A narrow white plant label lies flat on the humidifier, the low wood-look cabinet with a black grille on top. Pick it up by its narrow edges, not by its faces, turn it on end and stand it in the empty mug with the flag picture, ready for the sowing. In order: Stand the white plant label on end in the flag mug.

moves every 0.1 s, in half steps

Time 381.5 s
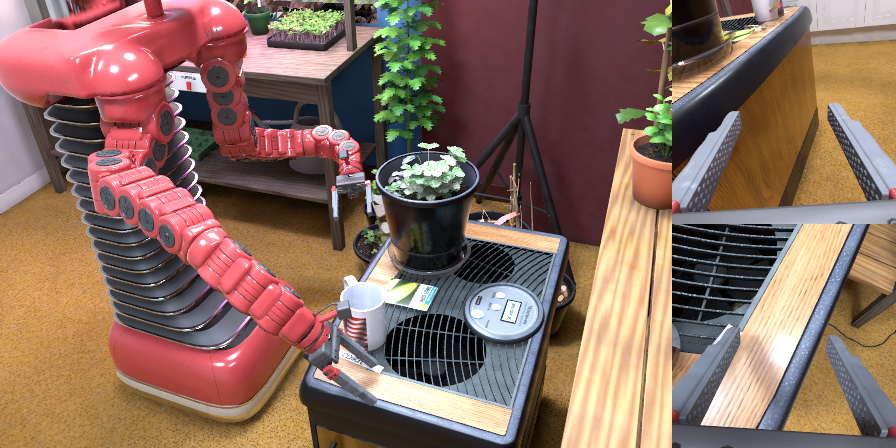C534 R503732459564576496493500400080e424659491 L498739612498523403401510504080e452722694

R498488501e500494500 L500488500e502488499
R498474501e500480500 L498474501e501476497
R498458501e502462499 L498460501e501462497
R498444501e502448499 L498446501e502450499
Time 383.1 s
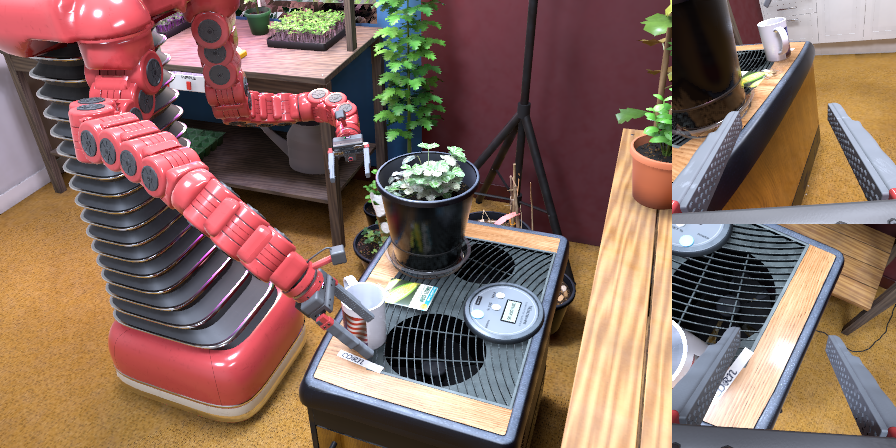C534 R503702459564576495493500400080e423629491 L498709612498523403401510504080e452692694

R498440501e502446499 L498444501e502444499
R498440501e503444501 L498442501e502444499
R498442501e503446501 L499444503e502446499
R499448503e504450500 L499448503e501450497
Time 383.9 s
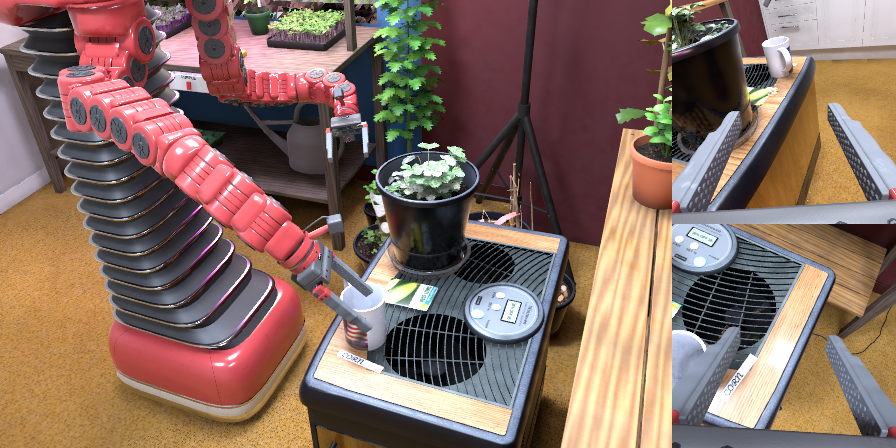C534 R503687459564576496493500400080e424614491 L498694612498523403401510504080e452677694

L500496500
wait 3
R500496500
R503494501
R512486505503500496500
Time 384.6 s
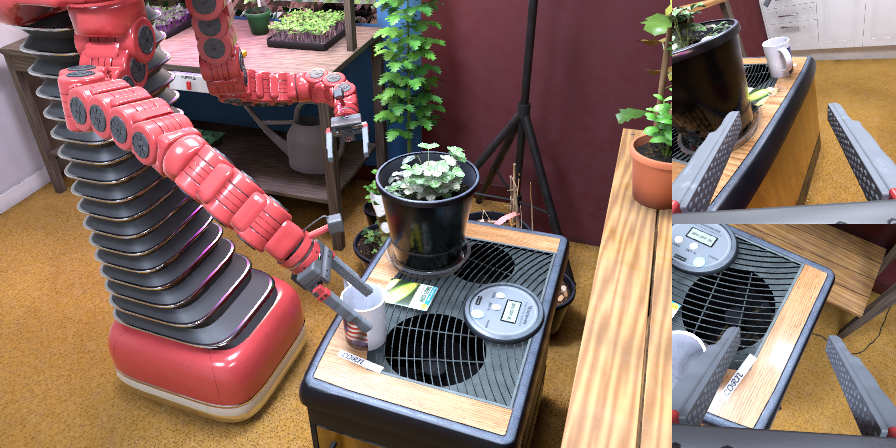C534 R503687459564576496493500400080e424614491 L498694612498523403401510504080e452677694

R525476507505502493500
R537464509508502486500
R550452511513504481500
R560442512517504477500e512518493 Le502500499
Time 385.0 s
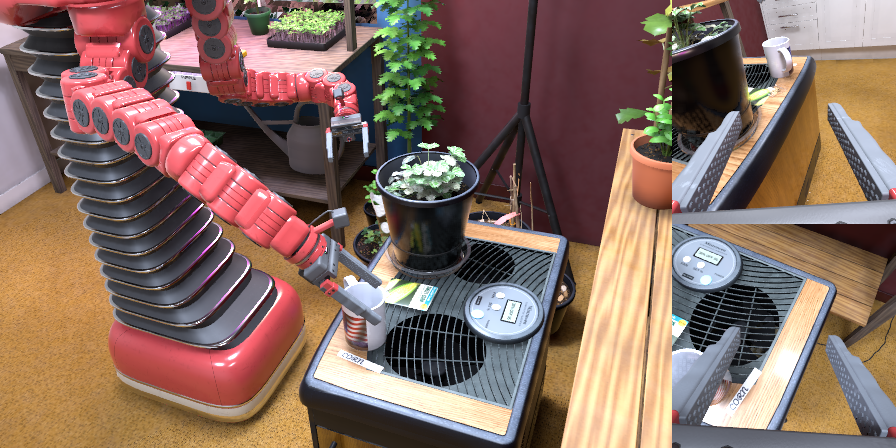C534 R508682460569573498492505400080e425614490 L498694612498523403401510504080e452677694

R567434513520506475500e516524491 Le500500500
R567430513522506474500e516530491 Le500500500
R565428514526506472500e517536493 Le500500500
R559426508527508471500e517542493
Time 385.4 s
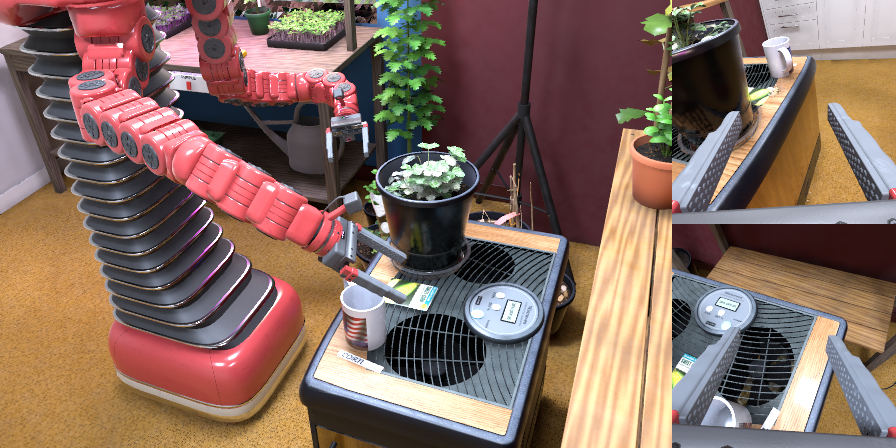C534 R518673461577564503490516402080e427618489 L498694612498523403401510504080e452677694

R551434508530508472500e517552493
R541442507531508473500e516556496
R527456503532508475500e512566500
R515474506532508480500e510574506
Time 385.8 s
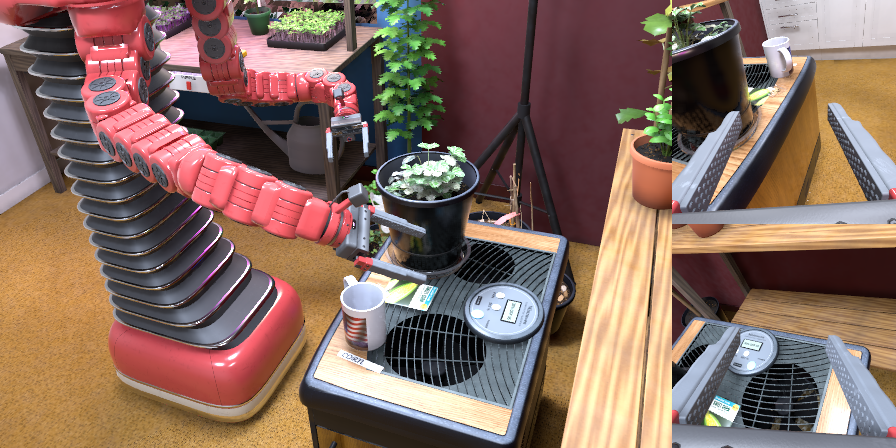C534 R527662463587549510490536407080e430626488 L498694612498523403401510504080e452677694

R499490498530512483500e506584510
R481510483526516490500e499586514
R460526465523524496500e488584516
R442540450517528502500e479580516
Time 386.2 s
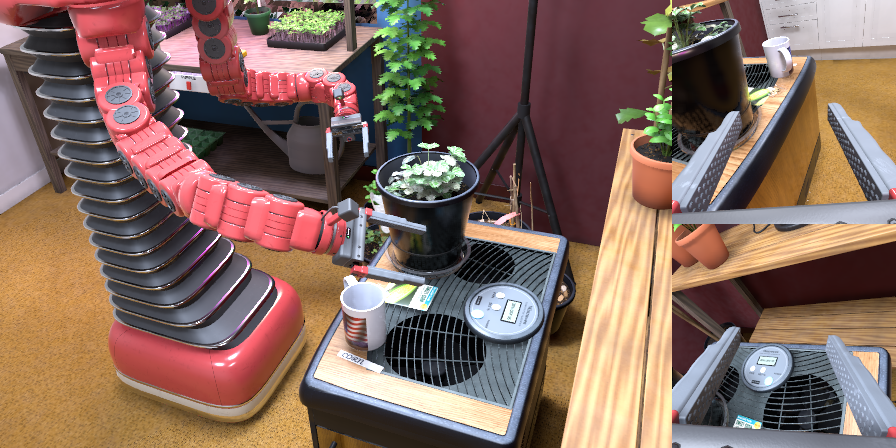C534 R526662460591541509485551415080e430639490 L498694612498523403401510504080e452677694

R427550447511532508500
R418556452507532512500
R412560467504530519500
R412560483499526523500e460552531 Le502500499
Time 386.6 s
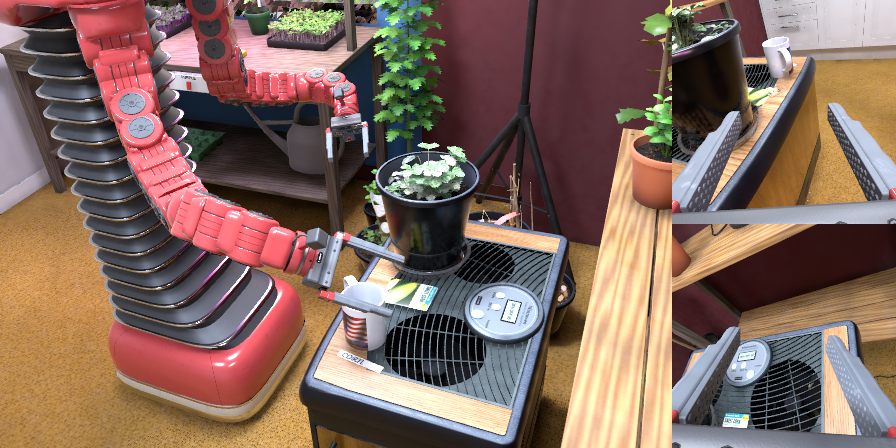C534 R513671452589546495468554422080e424651495 L498694612498523403401510504080e452677694

R417554496494524526500e460542534 Le502500499
R421546510489520529500e455534534 Le502500499
R429532524485516531500e447526528
R439526539482514533500e435524516 Le502500499
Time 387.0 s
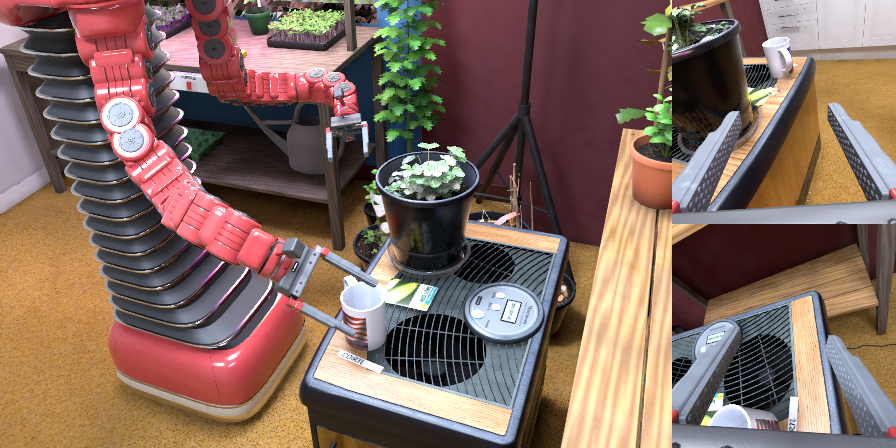C534 R500681452581557485453547425080e423656504 L498694612499523403401510504080e452677694

R449522556476510539500e427518509
R451508576467504544500e425508522
R463474601459496546500e434476533
R477462623456488548500e449458540 L497496504
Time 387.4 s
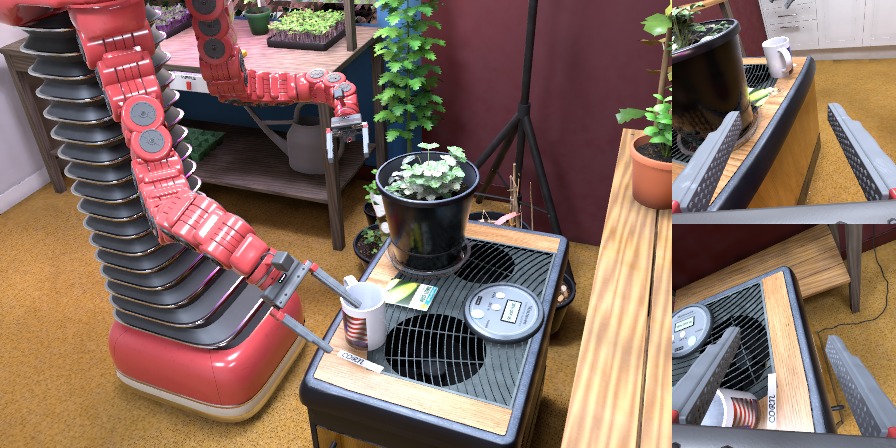C534 R491689453571566477441539429080e415663506 L498694611498523403401510504080e452677694

R490472629457484545500e469456543
R498490616464484538500e483462539 L500498504
R498504582476488527500e495476528
R495508553486492519500e499484519
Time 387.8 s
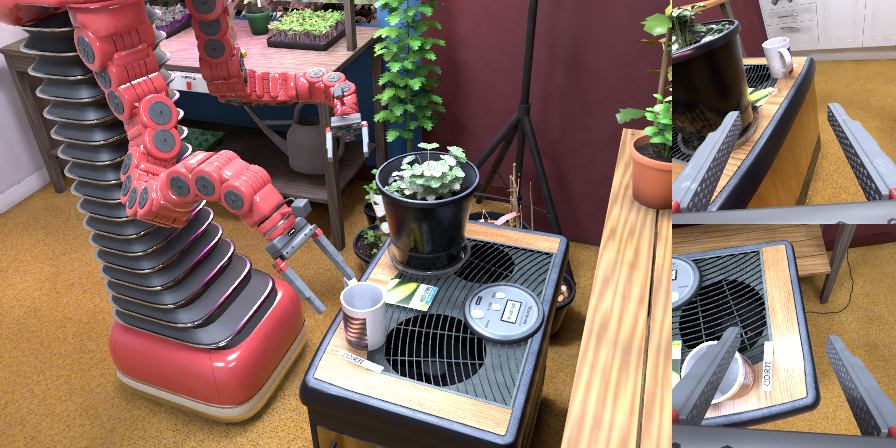C534 R490687471558575466441509419080e410658512 L498694612498523403401510504080e452677694

R496506541490494515500e502490515
R494506531492496511500e504494511
R496504521e499496507
hold
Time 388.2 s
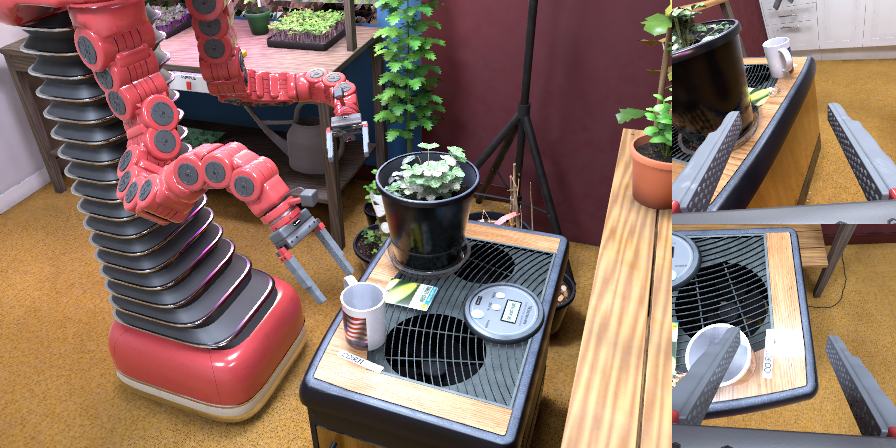C534 R489688477553577464443500418080e410656514 L498694612498523403401510504080e452677694

R498498505500498500500
hold
hold
hold
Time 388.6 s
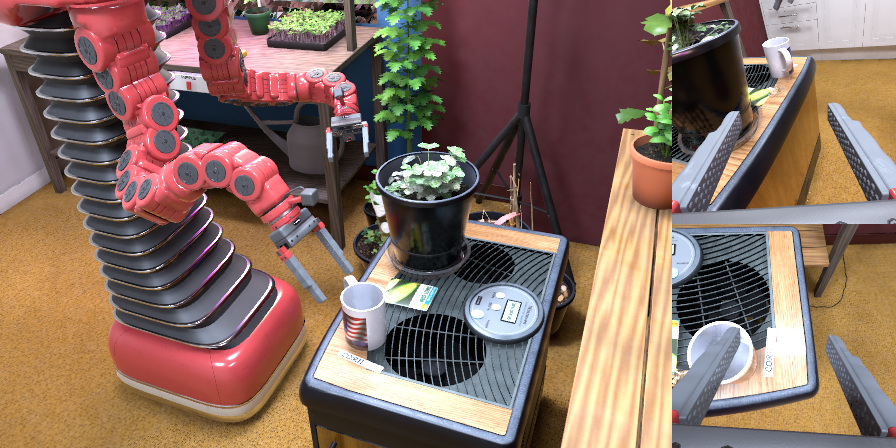C534 R489688478553577464444500417080e410656514 L498694612498523403401510504080e452677694

R491514496500500500460
R482534489500500500460
R475564484500500500460
R471586482498500501461
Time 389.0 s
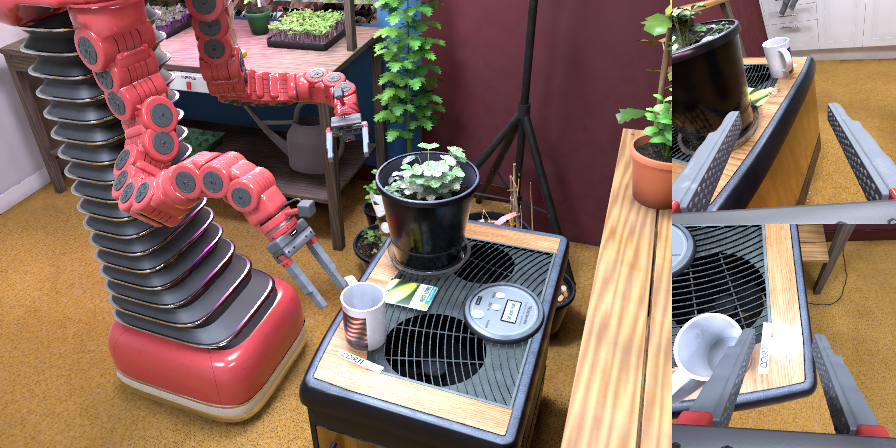C534 R487693476553577464444500417053e407658515 L498694612498523403401510504080e452677694

R478604485
R483616491e482560529
R499614498499498498500e497566531
R508616507
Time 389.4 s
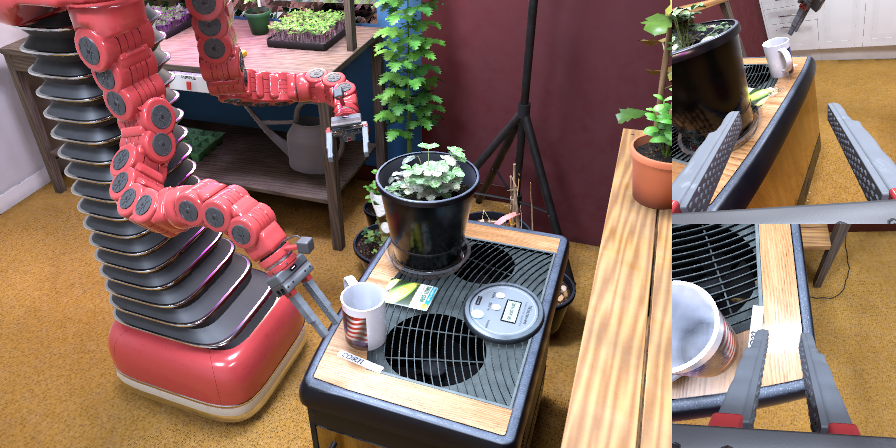C534 R485713474553577464444500417028e404667519 L498694612498523403401510504080e452677694

R518616515
R523610517
R525592516
R516572512
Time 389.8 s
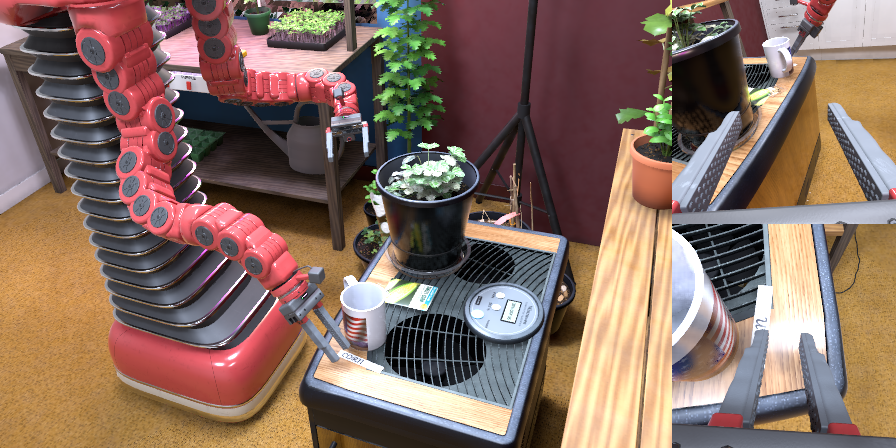C534 R489731476554577465445500417028e408676524 L498694612498523403401510504080e452677694

R509546509
R502530503
R502514503
hold
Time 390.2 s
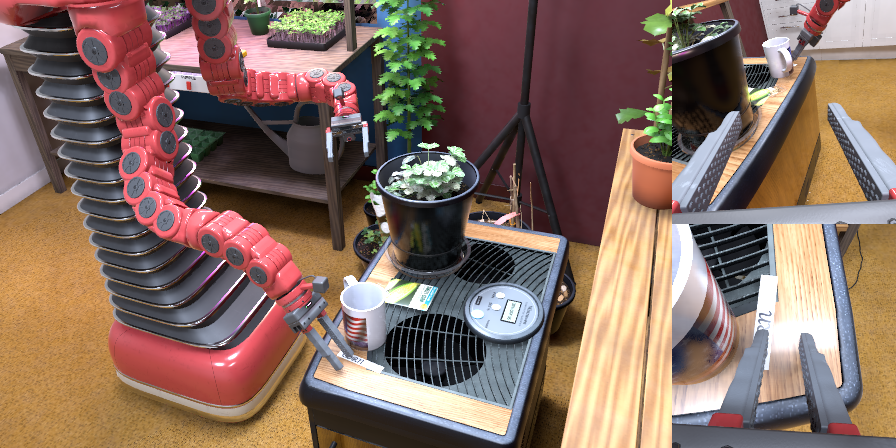C534 R490736477554576464445500417028e409679525 L498694612498523403401510504080e452677694

hold
R495502496
R493502488
R489502481
R486502476
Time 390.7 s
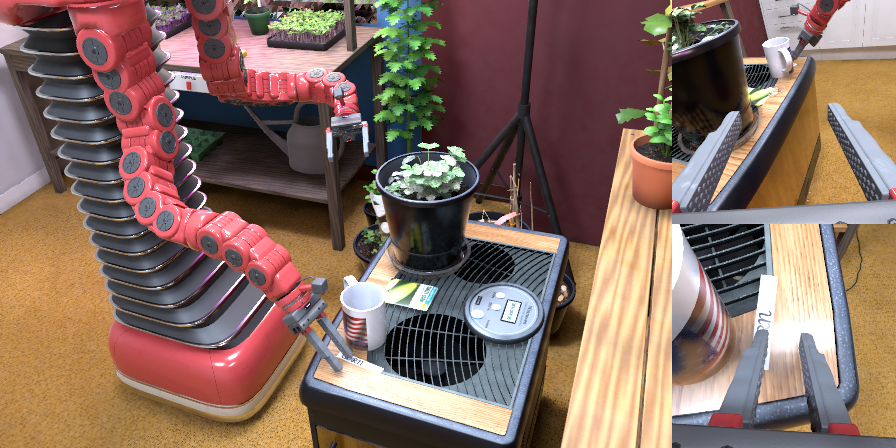C534 R489736476554576464445500417028e409679525 L498694612498523403401510504080e452677694

R486502476
R487500477
R491498484
R493492492
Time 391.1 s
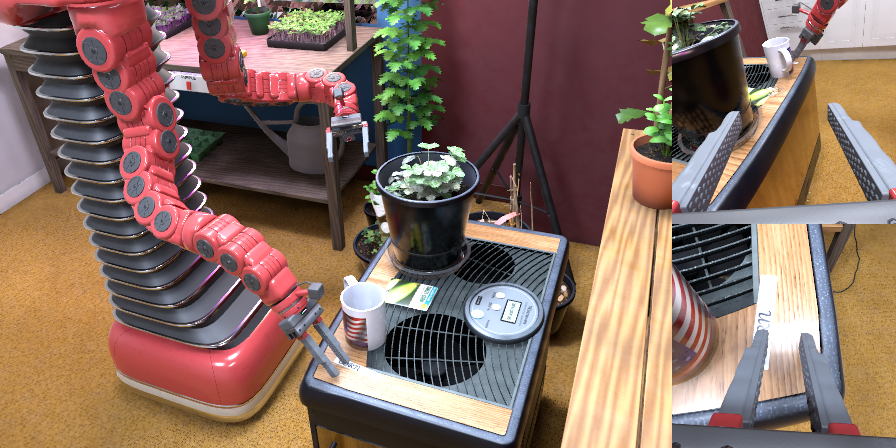C534 R488736472554576465445500417028e409679523 L498694612498523403401510504080e452677694

R497478504
R499464514
R500460528
R500468537
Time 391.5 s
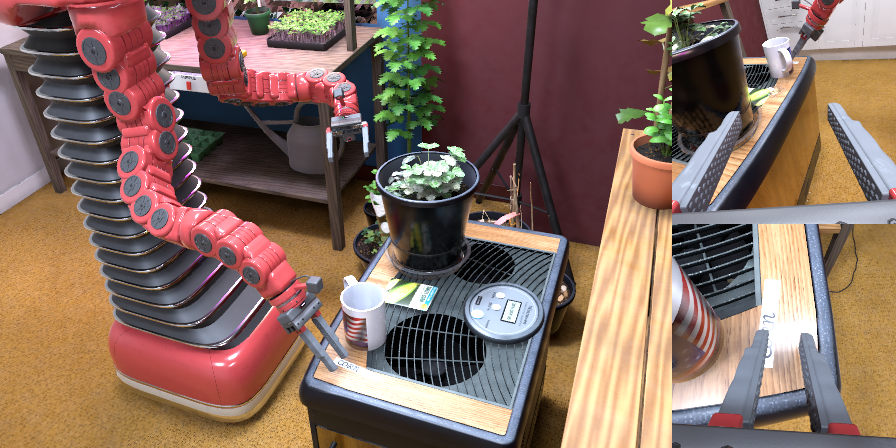C534 R487732474553577464444500417028e407677523 L498694612498523403401510504080e452677694

R502480531
hold
R499496507500500500500
hold
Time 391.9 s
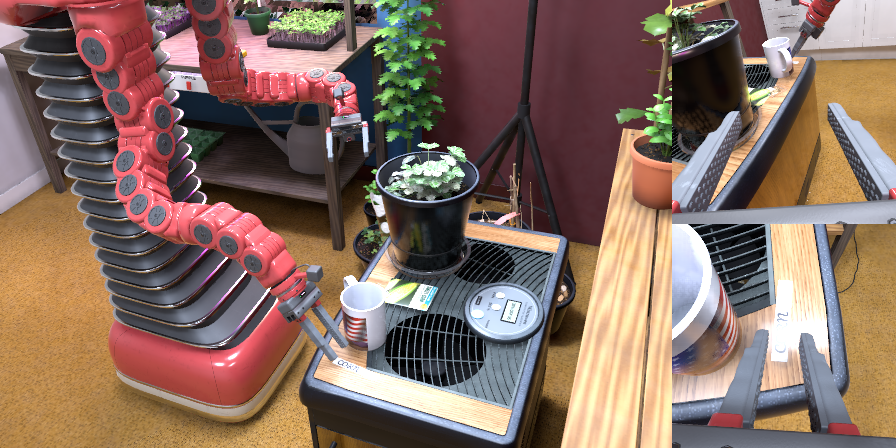C534 R488729478554576464445500417028e406676524 L498694612498523403401510504080e452677694

hold
hold
R499514503
R499528503
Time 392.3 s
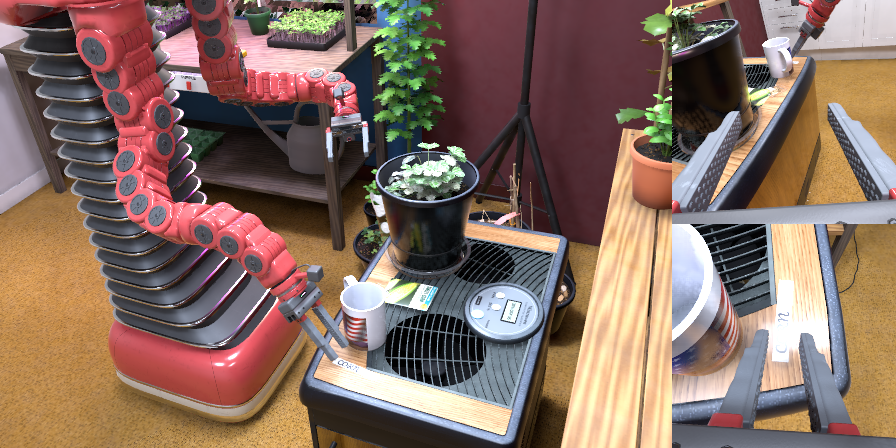C534 R488730478554576464445500417028e406676524 L498694612498523403401510504080e452677694

R499536503
R499532503
R498522501
R498514501
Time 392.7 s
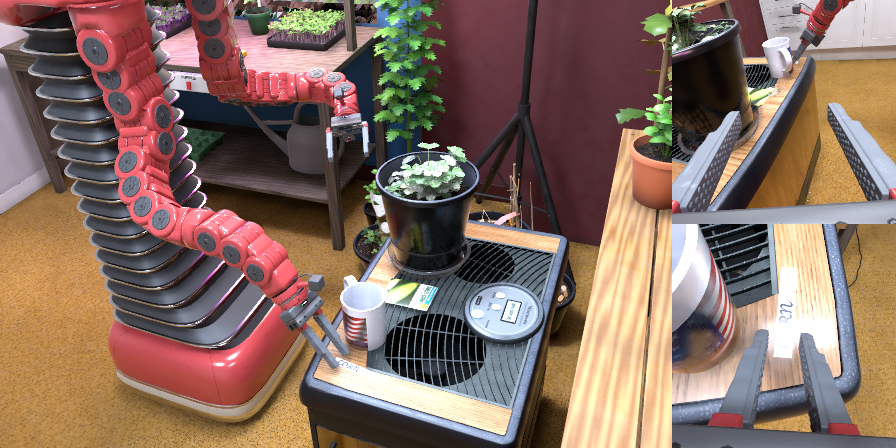C534 R488736478554576464444500417028e407679526 L498694612498523403401510504080e452677694

hold
hold
hold
R500502500501500502486
hold
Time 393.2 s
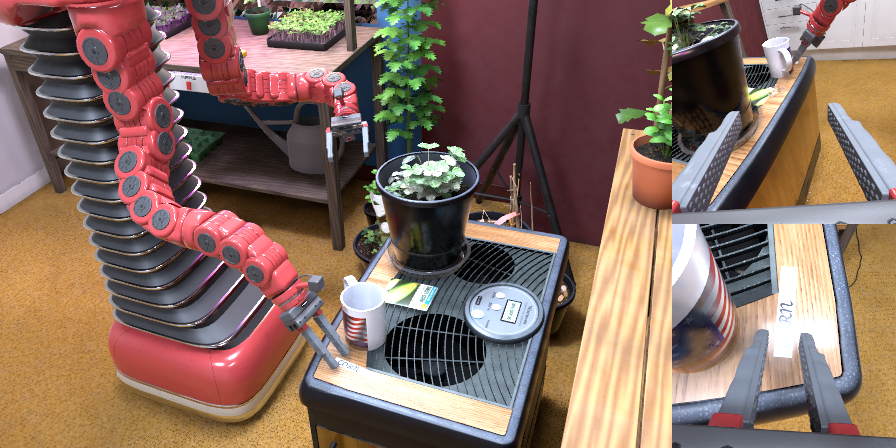C534 R488736478554576464445500417026e407679526 L498694612498523403401510504080e452677694

hold
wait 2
R497502499500500500496
hold
hold
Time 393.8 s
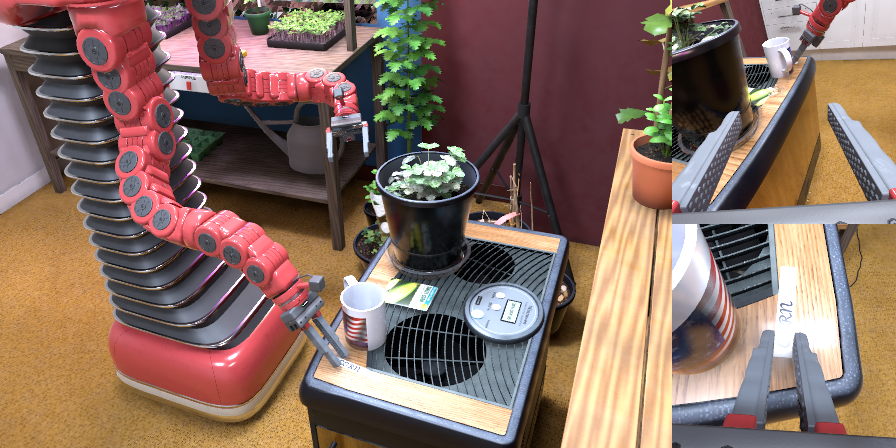C534 R488736478554576464445500417017e407679526 L498694612498523403401510504080e452677694

R498486501501500502505e501500502
R498468501e499492498
R501440502498498501500e497478490
R501416502495494503497e495462482
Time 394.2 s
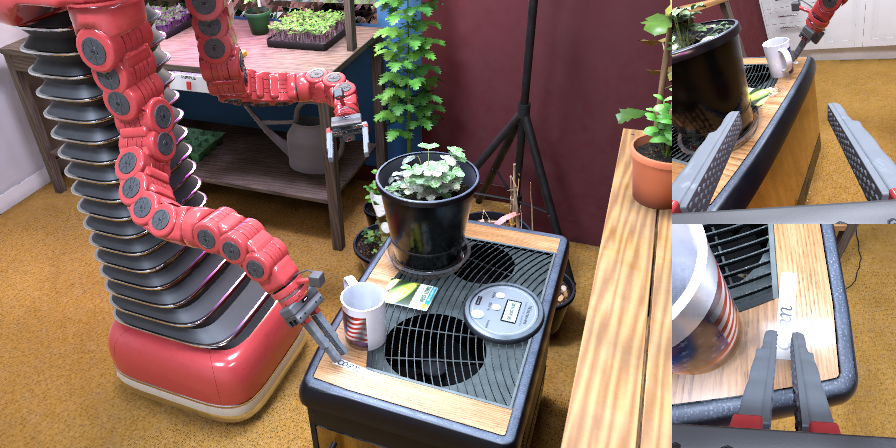C534 R488732478553577464445500417012e407678525 L498694612498523403401510504080e452677694

R502392503488488507500
R506376506482480513497
R509378509478474517500
R510390510474470519500
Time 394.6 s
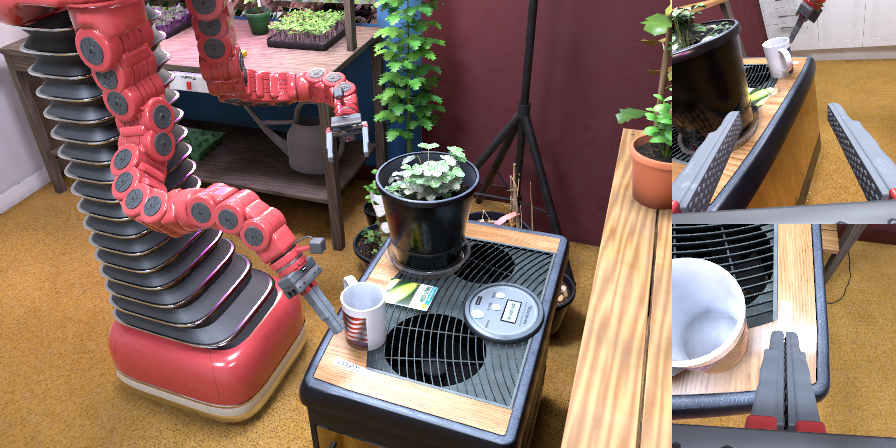C534 R489714479552576462453489413000e406668521 L498694612498523403401510504080e452677694

R509424509480476513500
hold
hold
hold
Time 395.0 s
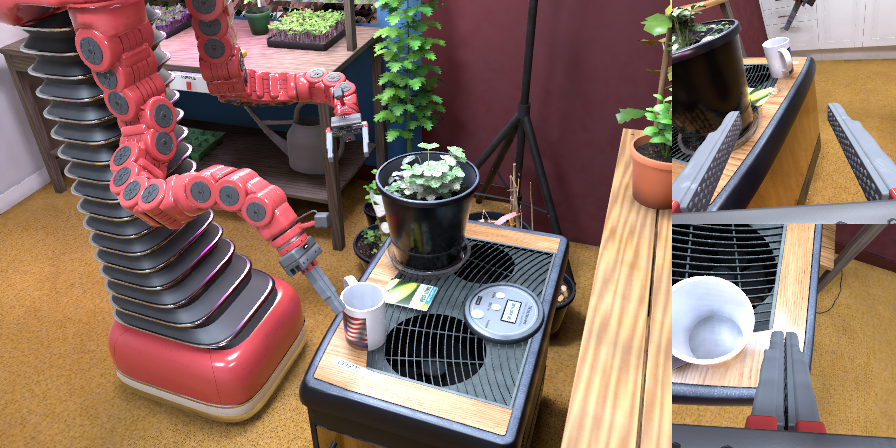C534 R490705480552576461463479410000e407662519 L498694612498523403401510504080e452677694

R498496501500500500500
hold
hold
R496512497503504498530
R493530495508508493500
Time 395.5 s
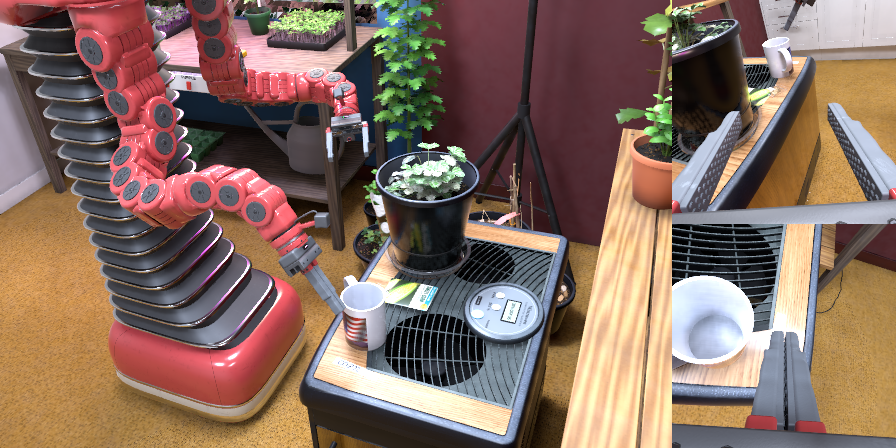C534 R490706480552576461462480410000e407662519 L498694612498523403401510504080e452677694

R489556492513514490500
R486574492516518488500
R489586492518522487500
R494588497520522487500
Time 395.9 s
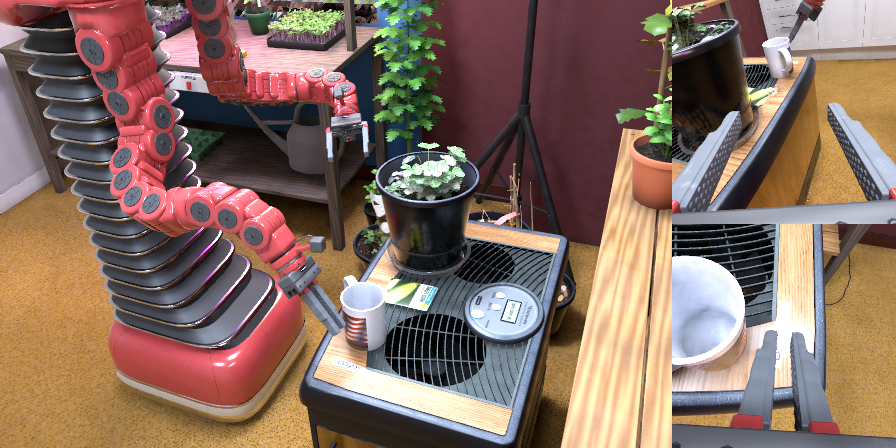C534 R489716479553576463454489412012e406668521 L498694612498523403401510504080e452677694

R493594499516520488500
R496590500513514490500
R495578503
R496560500
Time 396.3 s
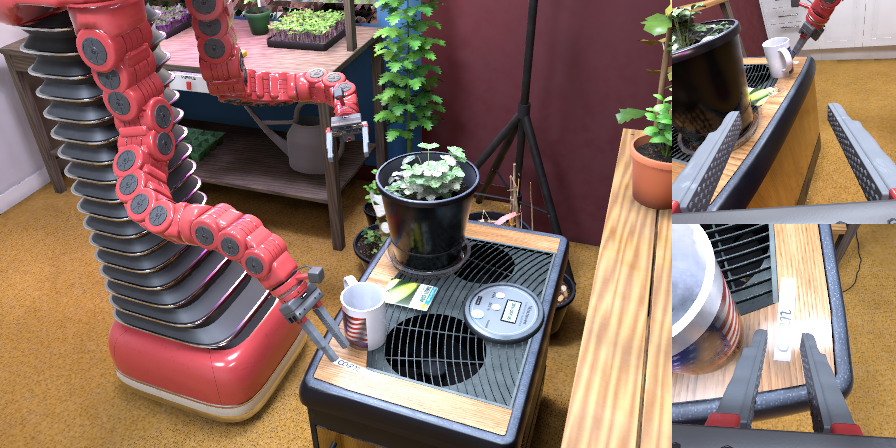C534 R488731478554577465445500416030e406676524 L498694612498523403401510504080e452677694

R498538501
R498524501
hold
hold
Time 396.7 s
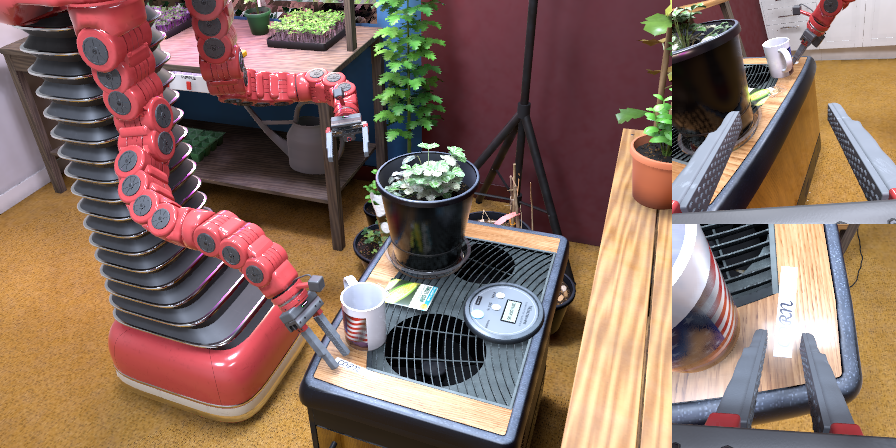C534 R488736478554576464445500416030e407679525 L498694612498523403401510504080e452677694

hold
R498502501500502500484
hold
hold
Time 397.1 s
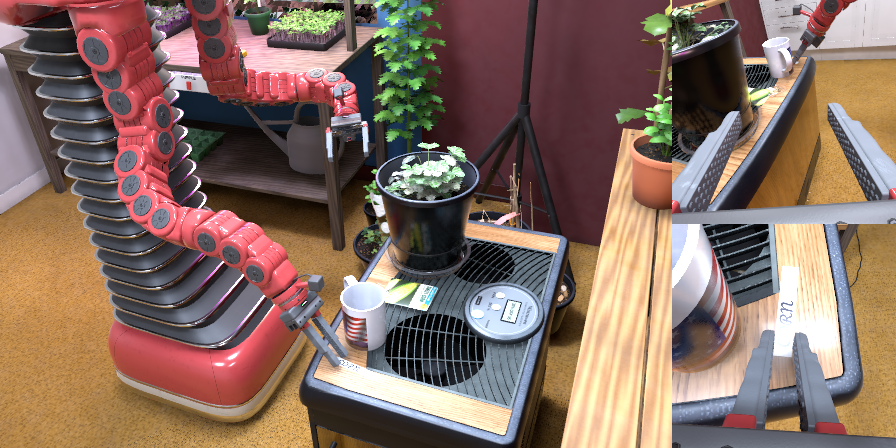C534 R488736478554576464445500417017e406679526 L498694612498523403401510504080e452677694

R500502500501500502500
hold
R500502500501500502496
hold
hold
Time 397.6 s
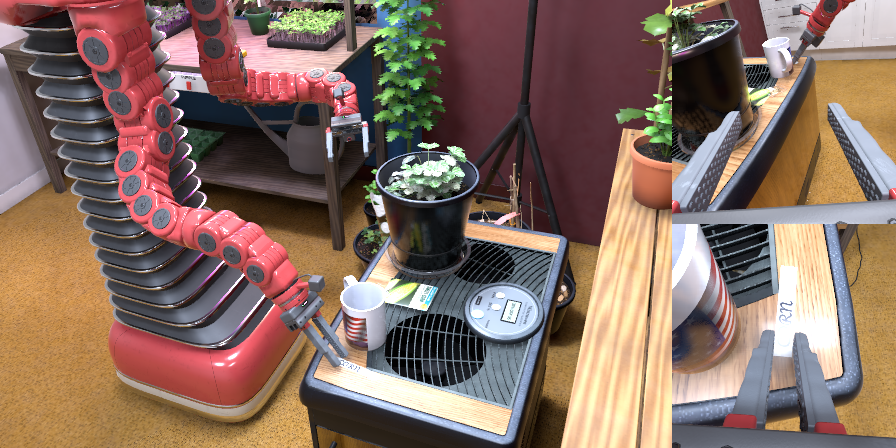C534 R488736478554576464444500417017e407679525 L498694612498523403401510504080e452677694

R498498501500500500505
R498494501
R498484501e500500500
R500474500
R500464500500500500497
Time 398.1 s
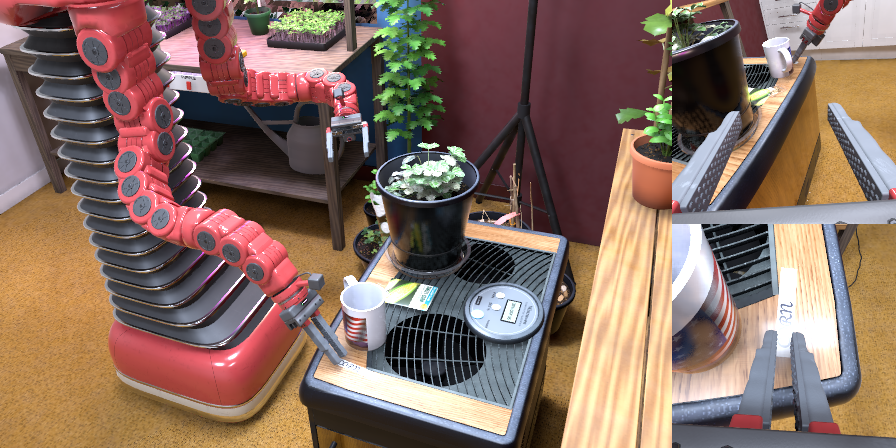C534 R488735478554576464444500417012e407679525 L498694612498523403401510504080e452677694

R500458500
R497466499500500500497
R498480501
hold
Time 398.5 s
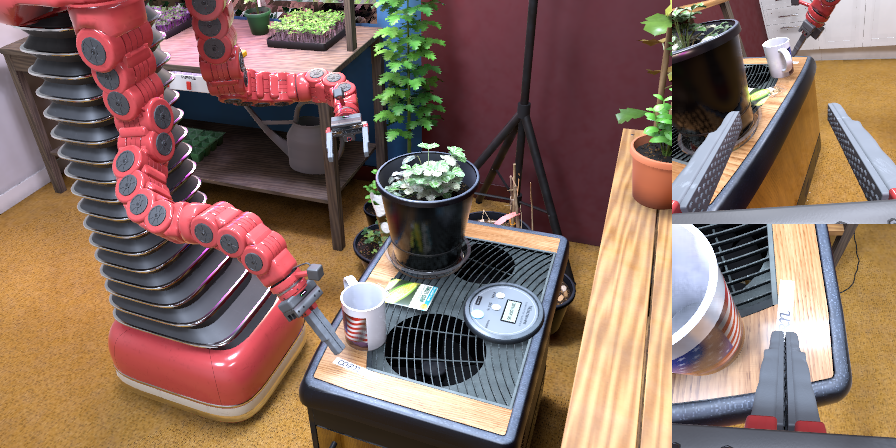C534 R488729478554576464444500417000e406676524 L498694612498523403401510504080e452677694

hold
R498504501500500500528
R500510500
R500520500
